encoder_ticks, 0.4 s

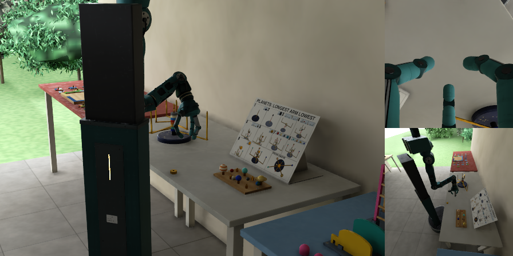R joints 25 -9 121 -43 -109 -102, 259 -163 140, 0 0 -100, 49 87 0, 47, tips 0 -32 153, 28 16 152, -28 16 153. Torso joints 772. Base. Camera -1693 -825 769, 91 30 -28, 32 -95 0
2335,1943,3430,1560,806,888,47,0,-32,153,28,16,152,-28,16,153,772,0,0,2048

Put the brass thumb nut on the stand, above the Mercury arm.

2449,1835,3411,1589,773,1121,47,0,-32,152,28,16,152,-28,16,152,772,0,0,2048
